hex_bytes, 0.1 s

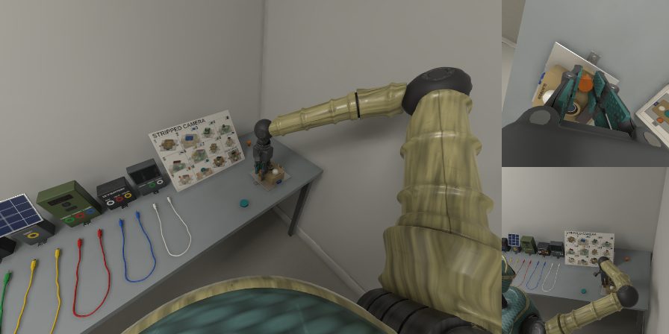R 55 578 617, 0 100 0, -78 0 63, 22. Base. Head -14 42. Camera 653, 0 67 74, 100 0 0

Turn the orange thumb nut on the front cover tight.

8008008007FE7FEA89DF0800800800800800
